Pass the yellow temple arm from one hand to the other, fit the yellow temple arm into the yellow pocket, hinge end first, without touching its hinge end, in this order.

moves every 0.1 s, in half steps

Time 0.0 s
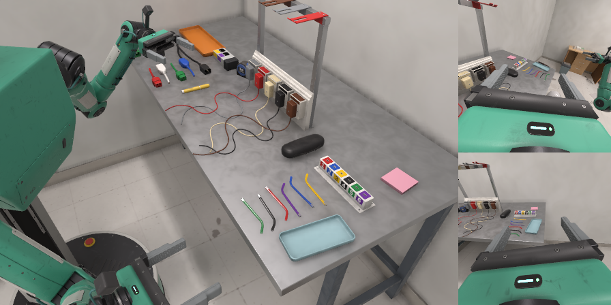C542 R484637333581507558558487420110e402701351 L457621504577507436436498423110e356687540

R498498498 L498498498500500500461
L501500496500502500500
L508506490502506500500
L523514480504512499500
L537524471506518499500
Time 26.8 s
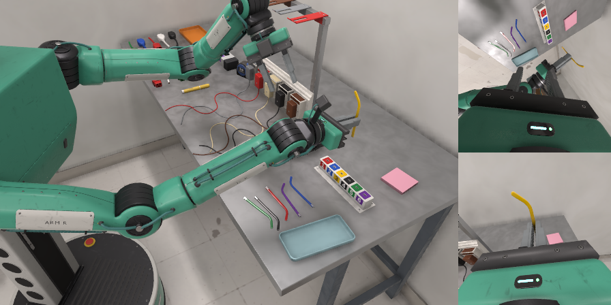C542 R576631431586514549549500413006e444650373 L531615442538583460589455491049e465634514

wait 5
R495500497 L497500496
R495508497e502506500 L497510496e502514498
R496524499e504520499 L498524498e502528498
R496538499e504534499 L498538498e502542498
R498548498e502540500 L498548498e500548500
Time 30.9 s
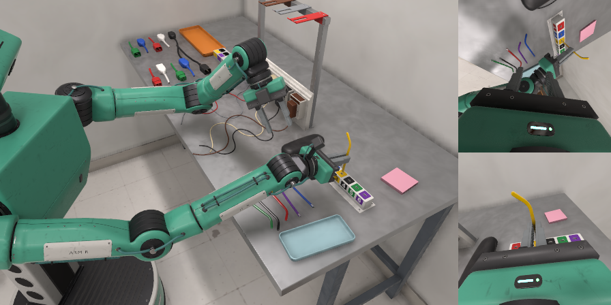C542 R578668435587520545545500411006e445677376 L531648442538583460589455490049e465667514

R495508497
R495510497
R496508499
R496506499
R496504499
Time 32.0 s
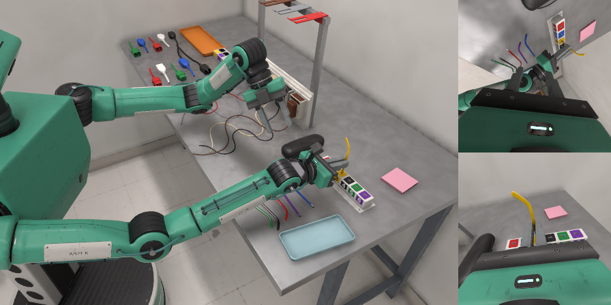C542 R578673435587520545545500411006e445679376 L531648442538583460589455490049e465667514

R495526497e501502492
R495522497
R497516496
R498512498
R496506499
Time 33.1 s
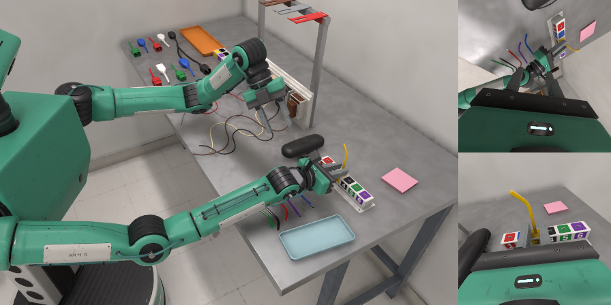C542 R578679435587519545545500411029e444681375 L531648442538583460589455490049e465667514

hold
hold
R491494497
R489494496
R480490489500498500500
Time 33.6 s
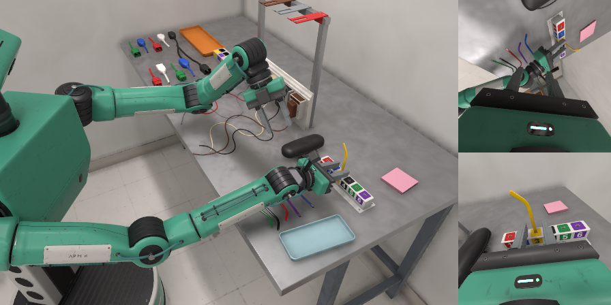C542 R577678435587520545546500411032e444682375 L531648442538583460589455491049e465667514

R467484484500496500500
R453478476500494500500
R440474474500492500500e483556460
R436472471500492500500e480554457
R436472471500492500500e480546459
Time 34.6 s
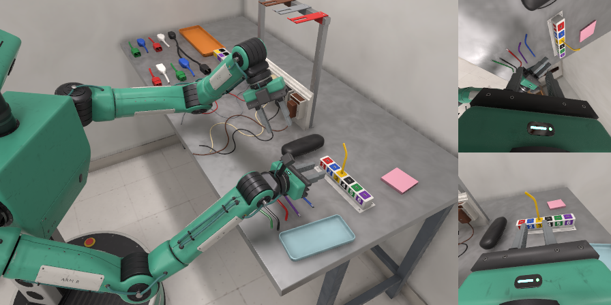C542 R556670425583520552553500415032e436702362 L531648442538583460589455490049e465667514

hold
hold
hold
hold
R500498498
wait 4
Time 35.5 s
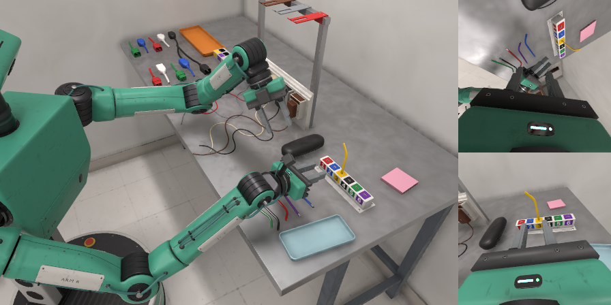C542 R557670425583520552553500415032e436702362 L531648442538583460589455490049e465667514

hold
hold
hold
hold
hold
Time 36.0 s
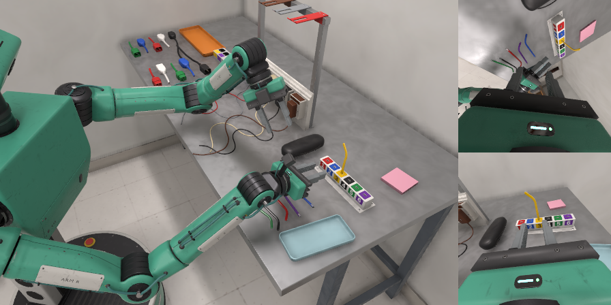C542 R557670425583520552553500415032e436702362 L531648442538583460589455490049e465667514

done
